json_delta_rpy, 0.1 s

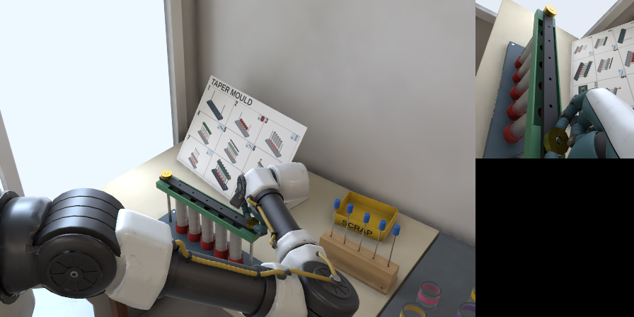R 430 -453 947, -1 0 -100, 94 34 -1, 12, tips 17 28 106, 18 65 107, 7 44 67, -10 40 59, -21 40 54. Base. Camera -427 -314 1729, 82 -10 -56, -11 -99 1

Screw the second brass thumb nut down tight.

{"arm": {"position": {"x": -0.8, "y": 0.5, "z": -0.3}, "rotation": {"roll": 0.0, "pitch": 0.1, "yaw": -8.3}, "grip": 0.00, "middle": {"middle_x": 0.0, "middle_y": 0.0, "middle_z": -0.9}, "little": {"little_x": -0.3, "little_y": 1.0, "little_z": -1.4}}}
